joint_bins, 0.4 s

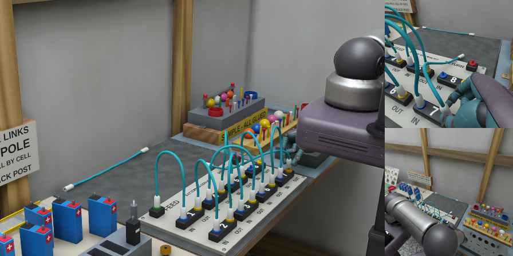R joints 102 81 36 104 1 37 -81, 279 -188 69, -10 61 -79, 99 17 1, 2, tips 15 36 124, 15 62 125, 7 45 63, -10 43 56, -22 42 51. Torso joints 887. Base. Camera -260 1218 714, 51 -79 -35, -83 -55 3

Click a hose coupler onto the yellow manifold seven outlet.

141 119 134 161 115 71 109 0 128 128 128 128 128 128 128 128 128 128 128 128 128 128 128 128 128 128 128
